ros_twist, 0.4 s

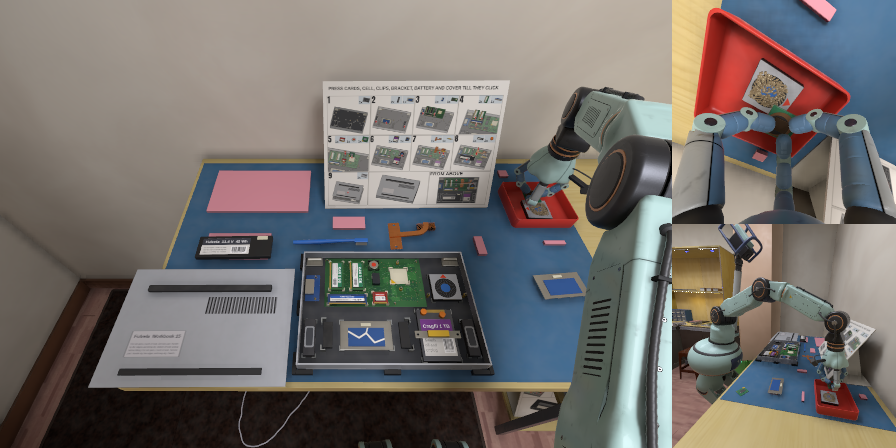R 607 -271 47, 7 -3 -100, 1 100 -3, 17, tips 0 -20 132, 13 7 133, -13 7 132. Base. Head 0 52. Camera 50 210 648, 62 0 -79, 0 -100 0

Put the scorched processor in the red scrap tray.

twist: {linear: {x: 0.001, y: 0.002, z: -0.069}, angular: {x: 0.00, y: 0.00, z: 0.02}}
gripper: {position: 0.002}
thumb: {thumb_x: 0.000, thumb_y: 0.000, thumb_z: 0.000}
index: {index_x: 0.000, index_y: 0.000, index_z: 0.000}
middle: {middle_x: 0.000, middle_y: 0.000, middle_z: 0.000}
cmd_vel: {linear: {x: 0.000, y: 0.000}, angular: {z: 0.000}}
head: {pan: 0.00, tilt: 0.00}
